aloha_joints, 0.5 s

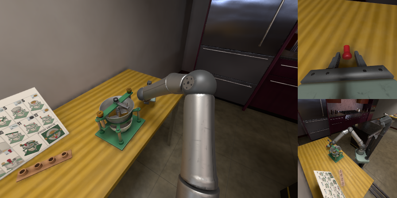R joints 28 44 40 99 -99 40 -78, 717 -68 17, 63 -32 -71, -45 -89 0, 45. Torso joints 435. Base. Camera 16 127 599, 75 -21 -62, -26 -96 0
[0.489, 0.761, 0.693, 1.726, -1.722, 0.691, -1.369, 0.41, 0.435, 0.000, 0.000, 0.000]

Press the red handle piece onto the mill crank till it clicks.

[0.487, 0.762, 0.692, 1.725, -1.723, 0.690, -1.367, 0.00, 0.435, 0.000, 0.000, 0.000]
